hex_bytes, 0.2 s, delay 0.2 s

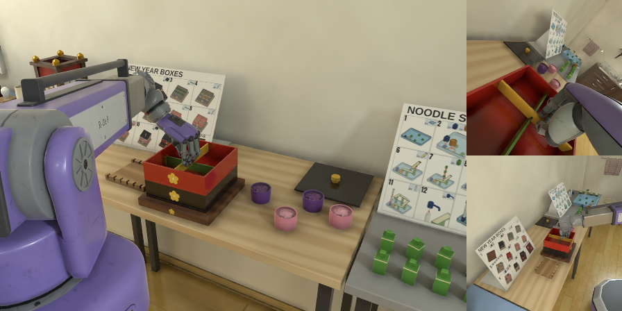R -124 492 954, 3 100 1, 95 -3 -31, 0, tips 16 42 121, 22 56 121, 4 55 122, -12 53 119, -27 56 107. Base. Camera 619, 0 45 89, 100 0 0

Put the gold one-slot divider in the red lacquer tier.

7FF7FE821800800800FEB800800800800800800800800800800800800800800800800800800
